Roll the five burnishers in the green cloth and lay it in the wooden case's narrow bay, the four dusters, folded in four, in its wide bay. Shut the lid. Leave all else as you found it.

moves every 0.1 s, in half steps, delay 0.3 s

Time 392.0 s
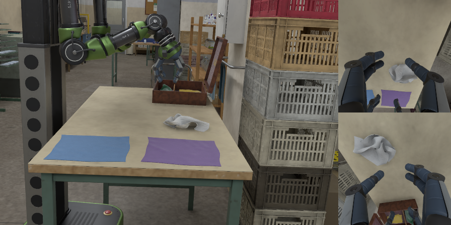C514 R500562638500600500401500514046t500468646i512531647m488531647e406535612 L504562678500600501600500498046t500532646i512469647m488469647e416535719

L495498498 B478485503
B469479505
B461474506
B455469507
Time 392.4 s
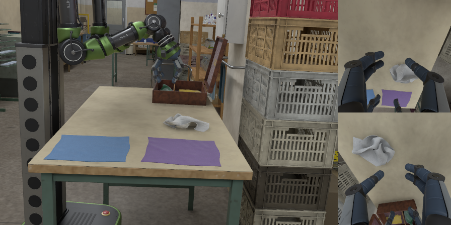C514 R496562636500600500401499513046t500468646i512531647m488531647e401535609 L500563676500600500600500499046t500532646i512469647m488469647e410535716

B451466508
B448464508
B446463508
B446463509
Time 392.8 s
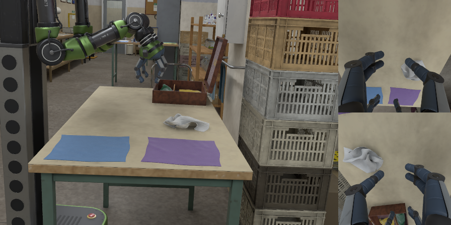C514 R475562626500600500401500511046t500468646i512531647m488531647e382535598 L478562666500600500600500501046t500532646i512469647m488469647e389535705

B447465509
B451467508
B456470507
B462474506
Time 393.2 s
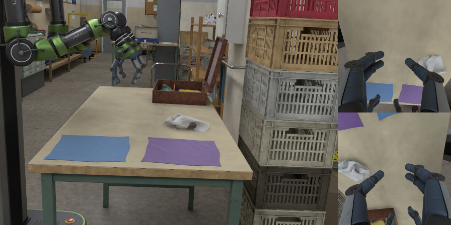C514 R452562614500600501400500509046t500468646i512531647m488531647e360535584 L453562654500600501600500504046t500532646i512469647m488469647e364535691

B468479505
B477484503
B486490502
B495496501
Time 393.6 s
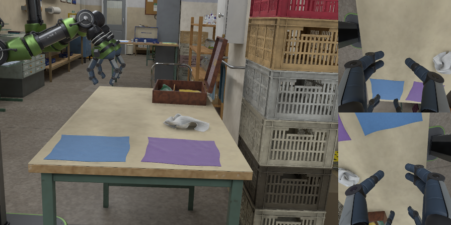C514 R434562605500600501400500507046t500468646i512531647m488531647e343535573 L435562645500600501600500506046t500532646i512469647m488469647e345535680

B500494501
B501485501
B501473502
B501463503
